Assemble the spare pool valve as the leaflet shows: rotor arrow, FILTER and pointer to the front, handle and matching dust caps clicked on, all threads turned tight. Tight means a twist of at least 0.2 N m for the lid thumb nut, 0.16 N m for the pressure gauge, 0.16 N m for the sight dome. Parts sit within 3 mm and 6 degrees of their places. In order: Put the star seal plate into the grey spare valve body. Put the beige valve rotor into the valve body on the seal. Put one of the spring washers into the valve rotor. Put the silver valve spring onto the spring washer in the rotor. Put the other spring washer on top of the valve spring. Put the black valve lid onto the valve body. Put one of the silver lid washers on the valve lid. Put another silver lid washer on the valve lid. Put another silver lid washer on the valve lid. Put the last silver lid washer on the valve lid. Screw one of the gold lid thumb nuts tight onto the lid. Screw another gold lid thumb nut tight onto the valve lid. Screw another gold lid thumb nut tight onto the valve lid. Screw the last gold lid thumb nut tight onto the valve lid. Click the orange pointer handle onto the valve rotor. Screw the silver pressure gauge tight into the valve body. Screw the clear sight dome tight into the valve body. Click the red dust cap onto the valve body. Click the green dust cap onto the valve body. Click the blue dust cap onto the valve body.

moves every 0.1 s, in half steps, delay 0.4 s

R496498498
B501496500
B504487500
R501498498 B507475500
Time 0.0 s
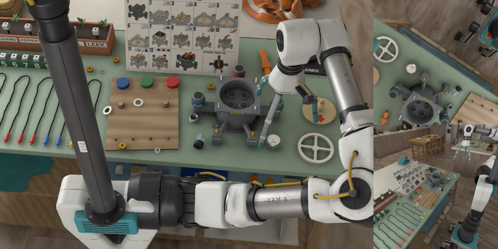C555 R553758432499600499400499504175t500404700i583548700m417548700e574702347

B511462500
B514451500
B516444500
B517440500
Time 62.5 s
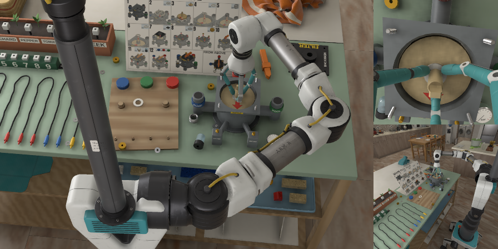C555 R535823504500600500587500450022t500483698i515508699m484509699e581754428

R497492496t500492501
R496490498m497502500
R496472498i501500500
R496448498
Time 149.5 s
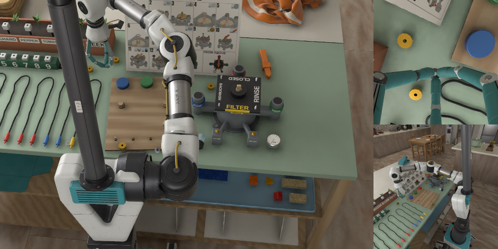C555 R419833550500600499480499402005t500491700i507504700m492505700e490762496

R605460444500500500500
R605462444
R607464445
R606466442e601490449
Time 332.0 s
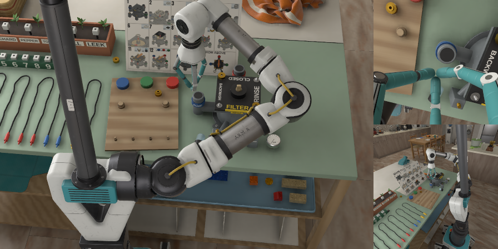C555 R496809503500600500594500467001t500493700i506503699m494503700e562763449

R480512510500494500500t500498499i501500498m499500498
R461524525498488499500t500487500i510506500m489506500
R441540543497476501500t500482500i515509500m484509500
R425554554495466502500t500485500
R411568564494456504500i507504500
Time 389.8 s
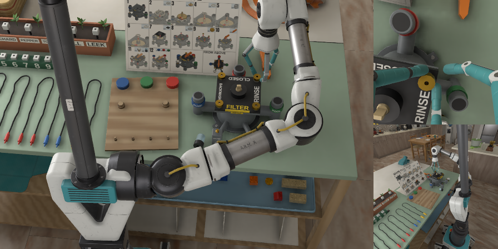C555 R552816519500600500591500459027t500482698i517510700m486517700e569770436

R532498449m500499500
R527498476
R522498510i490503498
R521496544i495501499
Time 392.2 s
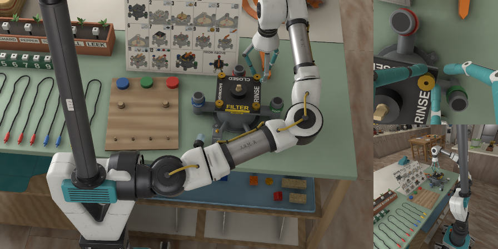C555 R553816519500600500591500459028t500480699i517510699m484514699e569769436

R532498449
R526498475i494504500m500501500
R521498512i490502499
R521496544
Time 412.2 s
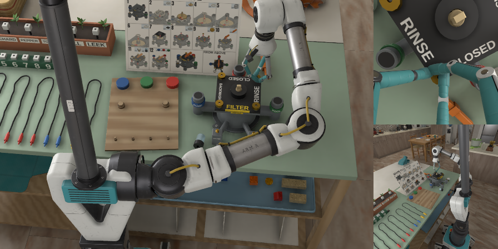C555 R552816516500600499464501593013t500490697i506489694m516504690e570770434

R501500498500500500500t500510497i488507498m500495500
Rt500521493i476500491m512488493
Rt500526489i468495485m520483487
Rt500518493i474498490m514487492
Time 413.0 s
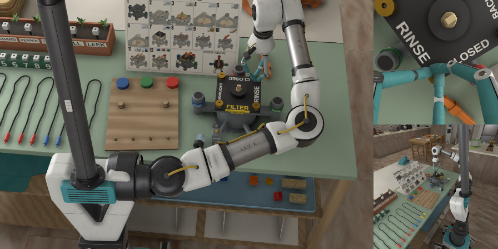C555 R551815516500600499465501594007t500492697i507490697m509501695e570770434

Rt500518492i469496485m517484487
Rt500518492i468496485
Rt500518492i467497485m517484486
Rt500519491i466497484m517484486
Rt500518492i471491485m516485487
Rt500511495i480496490m505491493
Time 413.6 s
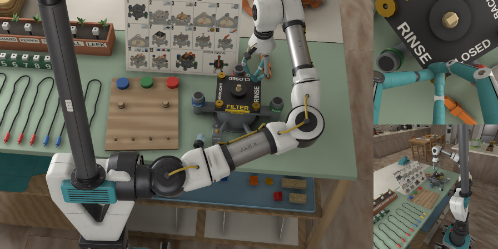C555 R551815516500600499466501594008t500494696i507489696m512500694e570770434

Rt500495500i500507499m482504502
Rt500483503i516517504m465515507
Rt500482504i519519505m465514507
Rt500485503i511521504m475510505
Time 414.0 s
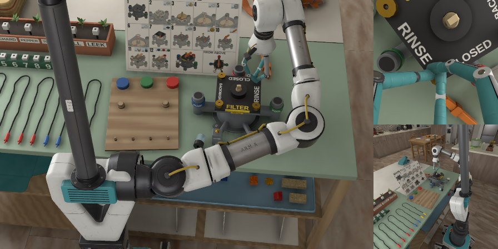C555 R551815516500600499466501594013t500494695i507486695m516499692e570770434

Rt500496501m483506504
Ri498506500m488504503
Rm500500501
Rt500501500m504498500
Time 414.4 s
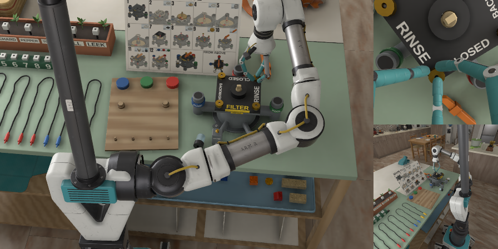C555 R551814516500600499466501594028t500477699i523503699m488510697e570770434

Ri499500500
hold
hold
Ri499500500m501500500
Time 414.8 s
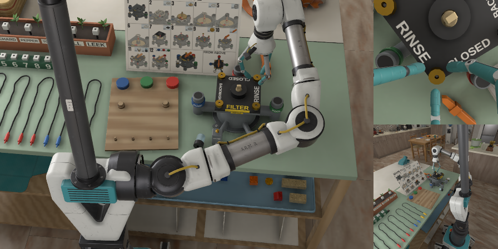C555 R551815516500600499465501594039t500475699i522512700m476514700e570770434

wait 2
R498506504503486499500
R498512508503468499500
R498514508503442499500
R498508504503420499500
R498500499501394498500
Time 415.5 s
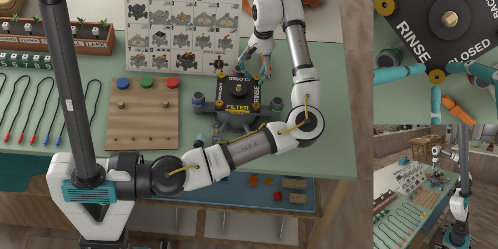C555 R551816517500600500462500593035t500476699i521512700m479512700e570770434

R499498497501374498500
R498496499500362500500e500500504
R498498499500358500500
R498496499500356500500
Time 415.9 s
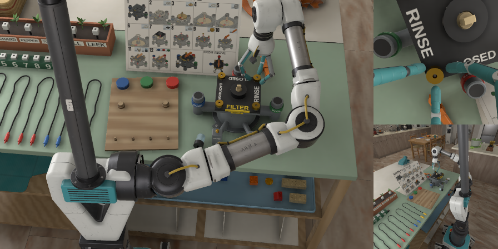C555 R551817518500600501424499565035t500476699i520512700m479512700e570771434

R497496496501356498500
R497496496501356498500e499498506
R496498498501356498500
R498498499501356498500
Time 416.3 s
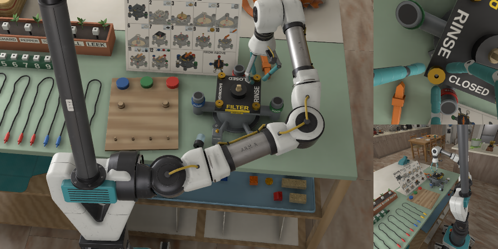C555 R551817518499600501400499501035t500476699i520512700m479512700e570771434

R498498499501356498500
R498496499498356499500
R497496496498356499500e498498504
R496496498498356499500
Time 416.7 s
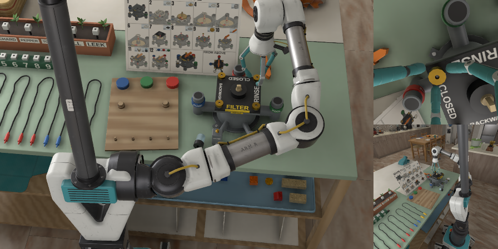C555 R551817518499600500431499427035t500476699i520512700m479512700e570771434

R496496498501356498500
R496498498501356498500
R496498498500356500500
R497498496500356500500e501500503
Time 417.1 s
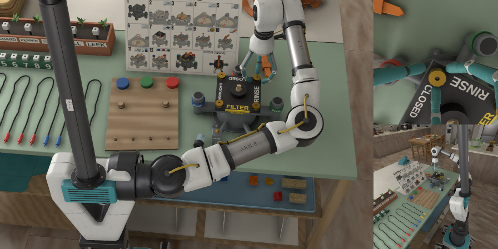C555 R551817518499600499506499400035t500476699i520512700m479512700e569771435

R497496496500356500500
R498496499500356500500
R498496499500356500500
R499498497500356500500
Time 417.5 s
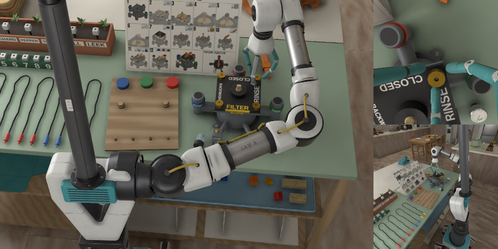C555 R551817518500600499577499436035t500476699i520512700m479512700e569771435

R497498496501356498500e502500496
R497496496501356498500
R497496496501358498500
R497496496498358499500
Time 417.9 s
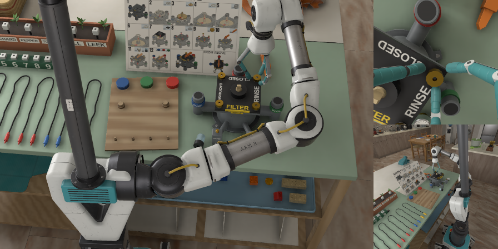C555 R551817518501600499597500523035t500476699i520512700m479512700e570772435

R498498499498364499500
R498498499498400499500
hold
hold
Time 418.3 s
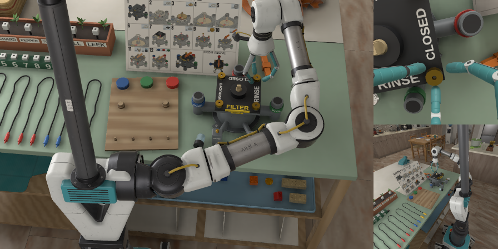C555 R551817518501600500551499586035t500476699i520512700m479512700e570772434

hold
hold
hold
R496496494t500504501i496497500m505497500
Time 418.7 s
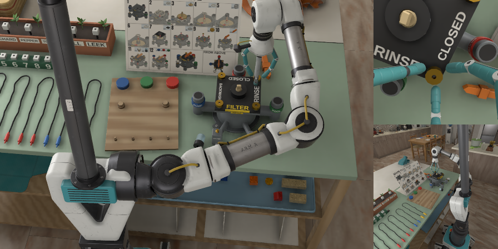C555 R551817518501600500520499598035t500476699i520512700m479512700e570772435

R495496491500508500500
R495496491502546501500t500505500i496497500m505497500e503496495
R498498495502588501500t500506500i496498500m505497500
R499498497502624501500t500506500i496498500m501499500
R497498496500638500500t500505500i495498500
R496496498500644500500t500506497i492496497m509494496
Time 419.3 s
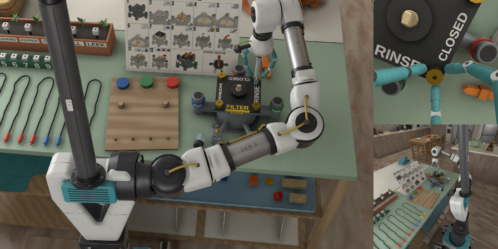C555 R551817517501600500522500598027t500480700i517510699m484509700e570772434

R497496501502644501500t500515494i479490492m520488492e499498502
R500498500502644501500t500523490i467486485m532480485
R499496497502644501500t500519493i471493489m525480488
R498496499502646501500t500521492i467498488m522476487
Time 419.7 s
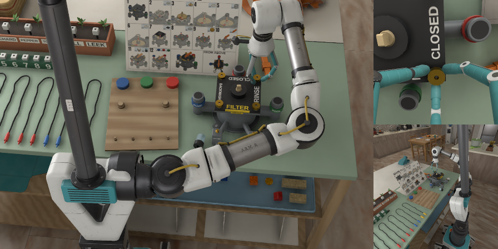C555 R551817517501600500577499564022t500484700i516507700m485509700e570772434

R499496502502642501500t500523491i461502486m519469486
R502496501503616499500t500526489i458503483m520464483e500496504
R501494494500586500500i464509487m518459483
R499492493500562500500t500524490i472498487m523470484
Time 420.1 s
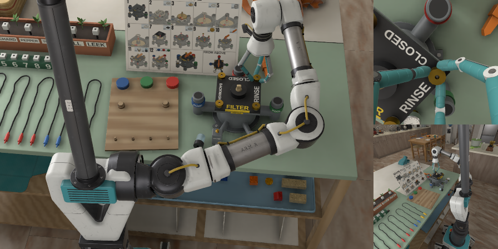C555 R551817517501600499599499488020t500486699i518497699m494515699e570772434

R500492491500552500500i473498488m519470486
R497492488500548500500t500525491i473498489m510474491
R496490489500552500500
R496490489500578500500
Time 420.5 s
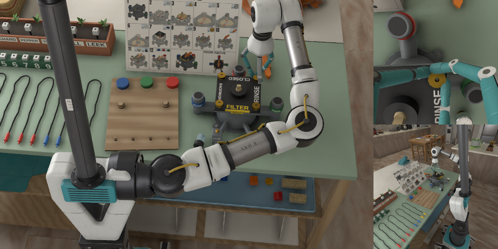C555 R551818518500600499573499431016t500488697i508491695m505518695e570771435

R498492490500608500500t500527490i472499488m505477493
R498492490500630500500i472498488e501498498
R499492488500640500500t500527489i472499488e500494500
R500492487499644502500
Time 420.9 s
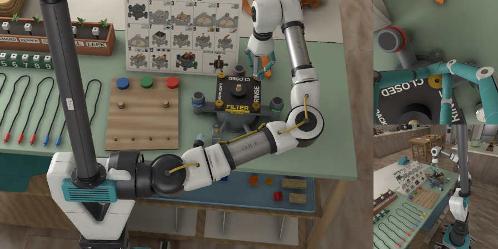C555 R551818518500600500549500413017t500488698i507489694m518510690e570772435

R499492484499646502500m497484497
R503496486499646502500t500526490m498486497
R502496483497640501500t500528490i471502489m499486497
R499498484497614501500t500495502i499518506m476500511
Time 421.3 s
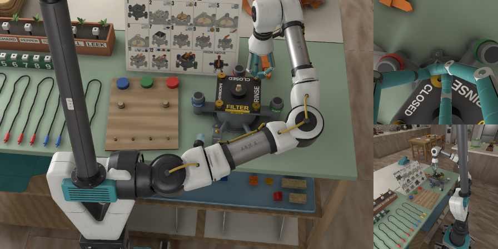C555 R550817519499600500471500404020t500490697i505485694m523502687e570771434

R494498484497586501500i497516506
R494500484497562501500t500504499i493515502m485496508
R490504493500552500500t500516494i480509495m502492499e502500496
R489506499500548500500t500499500i494517503m488503506e500498500
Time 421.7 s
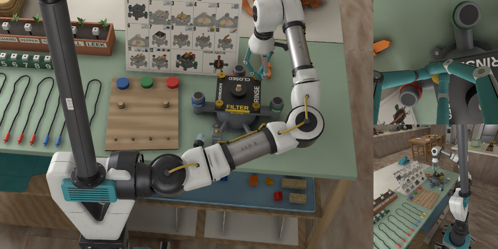C555 R551817519499600501416500446019t500491698i505485694m521501688e570771434

R488506497499546502500t500509496i482510497m498496501
R488506497499544502500t500519492i470504490m509490494
R487506498499542502500t500526489i462500484m517487489
R488504497499542502500
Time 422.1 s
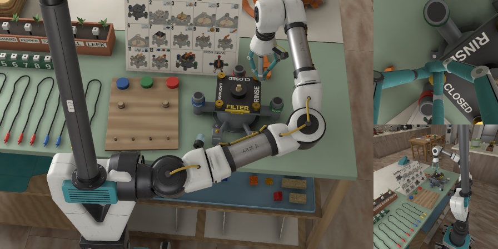C555 R552816517500600501402500482016t500489699i507484695m514497692e570771433

R487504494499542502500i463501485
R486502493499542502500
R485502495500540500500
R486502497502540501500
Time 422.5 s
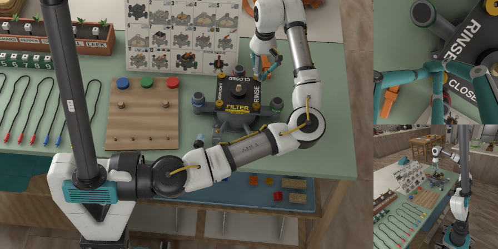C555 R552816518500600501400500508019t500489698i507482695m516496691e570771434

R486502497502540501500
R487500498501540503500
R487500500499540502500
R487500500499540502500t500498501i493519503m485502507
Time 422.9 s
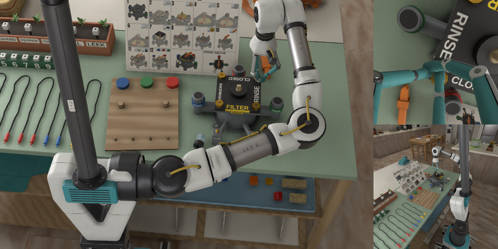C555 R553817517500600501406500534020t500490698i507481695m518496691e570771434

R485500499500540500500t500507498i481512498m497496502
R487502500502542501500t500518493i469505490m508489494e502500496
R488504503502542501500t500524489i463501484m516486488e502498496
R488504501502542501500m515486488
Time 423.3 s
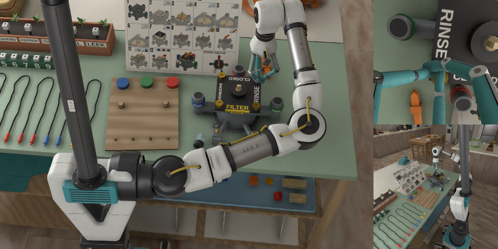C555 R553817517500600500417500555020t500490698i507481695m518495691e570771434

R487502500500540500500t500524490
R486500502500540500500
R482496505502540501500t500520492i468505488m509489491
R479496506502540501500
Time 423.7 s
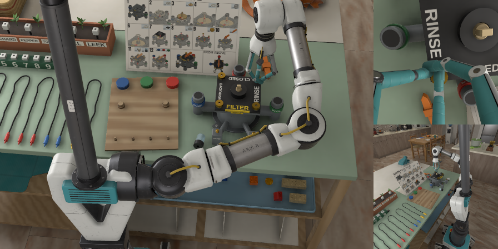C555 R553817517500600501431500572021t500490698i507481695m519495691e570771433

R480496504502534501500
hold
hold
hold
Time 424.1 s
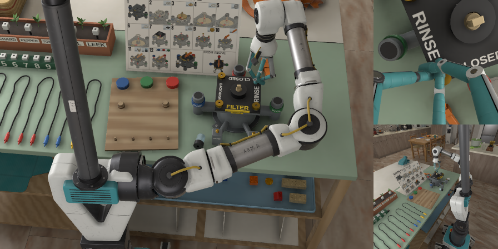C555 R553817516501600500450500586023t500494696i502477693m523493689e570771433

hold
R494496499500500500500
hold
hold
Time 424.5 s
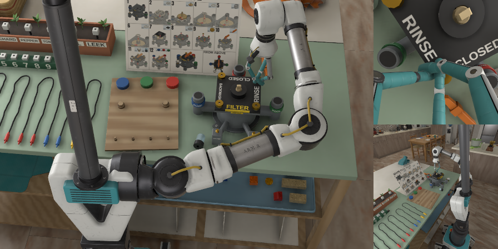C555 R554818516501600500461500592023t500494695i501477693m523493689e570771433

Ri472506489m508489492
Rt500515494
R496498498500500500500
hold
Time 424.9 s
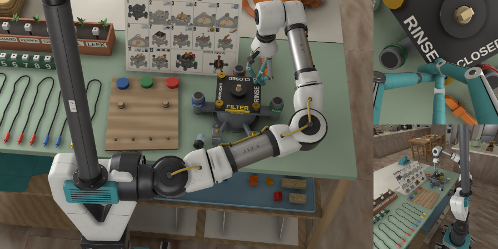C555 R554818515502600500462501593021t500498694i499477692m524493689e570771433

Rt500515494i472505489
hold
hold
R498498499500500500500
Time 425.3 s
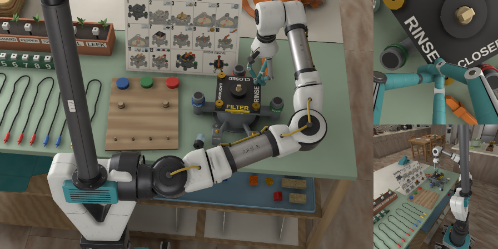C555 R555818515502600499463501593019t500501693i497478691m524493689e570771432

hold
Rt500512495
R496496500i475504490
hold
R498498499500500500500i475504490
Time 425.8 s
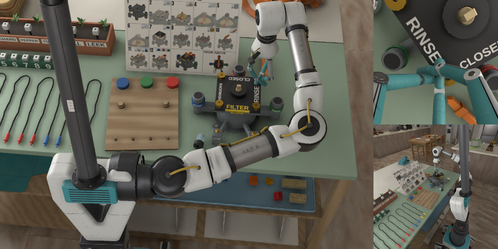C555 R555818514502600499464502593021t500503693i495478691m524493689e571772432

hold
Rt500510496
R496496500
hold
Rt500508497i479501491m507491493
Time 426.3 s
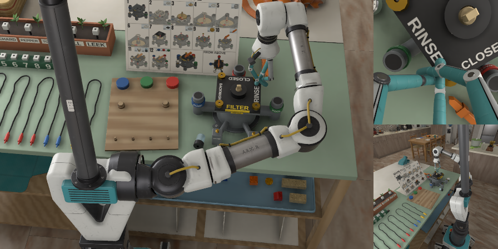C555 R555818514502600499464502593022t500505692i494478691m524494689e571772431

R496496500t500497501i492508498m492499501
Rt500481505i515521506m470512508
Rt500472507i528529509m457519511
Rt500473507i527528508m461517510
Rm464515510
Ri505508501m486505502
Ri501507501m497500500
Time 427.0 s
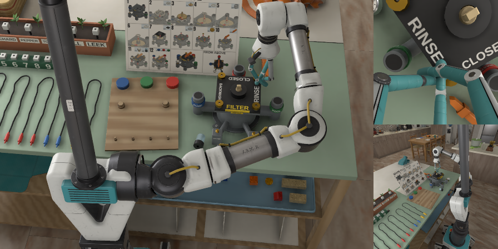C555 R555818514502600498464502593010t500500693i501482692m516498690e571772431

Ri501509502m501499500
Ri500509501
Ri499510501
Ri498511501
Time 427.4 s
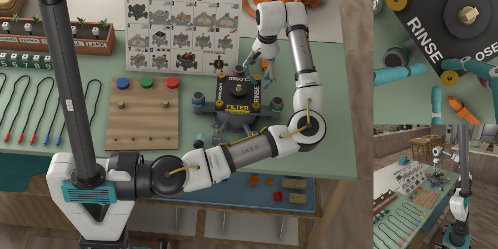C555 R555818514502600499464502593034t500477699i522505699m478513700e571772431

Ri498512501
Ri498513501
Ri497513501
R481492515504486500500i497514501
R459484534507472503500i497514501
R455482538507450503500i497515501
R467486526504430502500i496507500
R486492506500404500500i501493500
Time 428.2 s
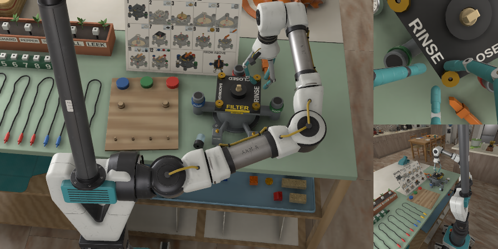C555 R555818514501600499462502593034t500477699i522508699m479512700e571772431

R496494500500384500500i502490500
R497496501500370500500t500505499i502491499
R497496501500364500500t500505499e500498500
R496496498500362500500t500505499
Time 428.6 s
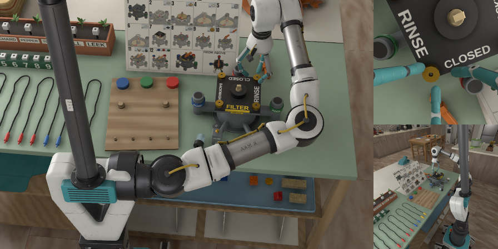C555 R549816519500600501438499579040t500473700i518523700m480512700e569771435

R496496498501362498500t500505499
R496496498501362498500t500503499
R496498498501362498500
R498498499500360500500t500499500
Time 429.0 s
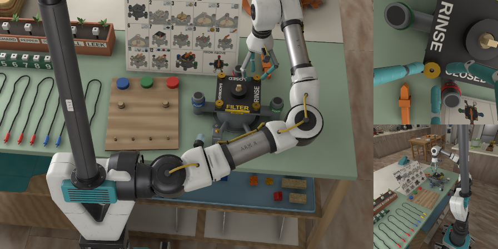C555 R549816519498600501402498518035t500475700i520512699m480512700e569771436

R498498499498360499500t500498501e498498504
R498498499501362498500t500498501i499498500
R498496499501362498500i500495500
R498496499501362498500i500492500
